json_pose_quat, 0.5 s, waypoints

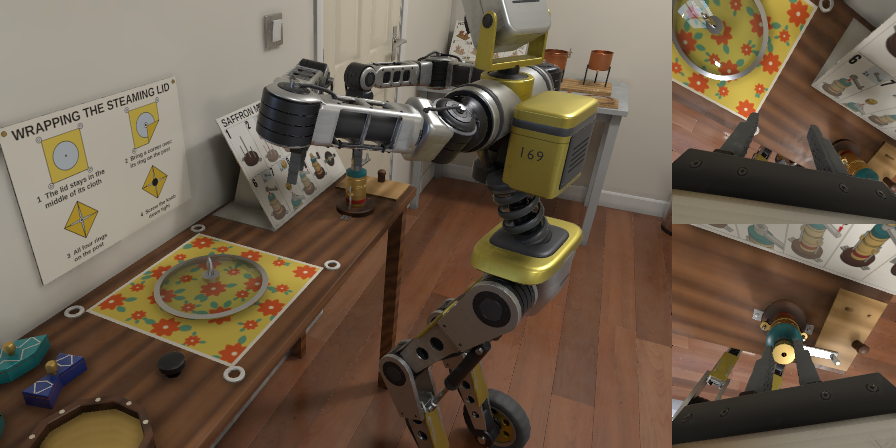R 393 20 144, 0 0 -100, 69 -72 0, 26. L 367 272 196, 15 10 -98, 54 -84 0, 66. Base. Camera -379 1035 645, 56 -68 -48, -77 -64 1
{"right": {"position": [0.393, 0.020, 0.144], "rotation": [0.001, 0.928, 0.372, 0.002], "gripper": 0.026}, "left": {"position": [0.367, 0.272, 0.196], "rotation": [0.025, -0.956, -0.279, -0.085], "gripper": 0.066}, "base": [0.000, 0.000, 0.000]}

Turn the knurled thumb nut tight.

{"right": {"position": [0.393, 0.020, 0.145], "rotation": [-0.004, 0.986, -0.165, 0.001], "gripper": 0.000}}
